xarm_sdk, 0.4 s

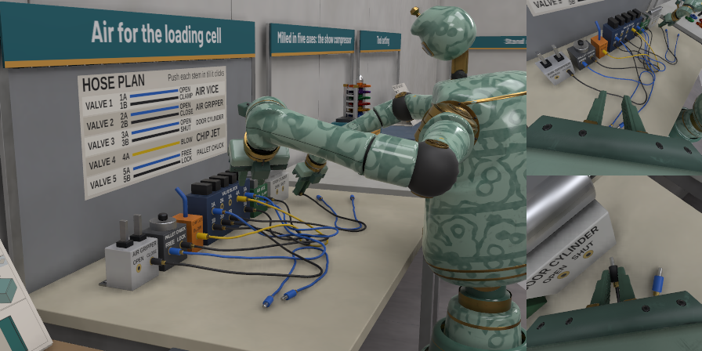R 655 -424 40, 50 -27 -82, -47 -88 0, 15. L 437 442 265, 45 -62 -65, -81 -58 0, 28. Base. Camera -104 1609 532, 39 -90 -20, -92 -40 0
right.set_servo_cartesian([654.6, -423.6, 40.2, -179.8, -34.9, -28.5])
right.set_gripper_position(112)
left.set_servo_cartesian([436.8, 441.8, 265.2, -179.9, -49.8, -54.5])
left.set_gripper_position(219)
base.move(0.0, 0.0, 0.0)

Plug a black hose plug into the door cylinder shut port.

right.set_servo_cartesian([644.7, -415.5, 51.1, -179.7, -34.6, -10.3])
right.set_gripper_position(57)
left.set_servo_cartesian([437.1, 441.8, 264.9, -179.9, -49.8, -54.5])
base.move(0.2, 0.1, 0.0)
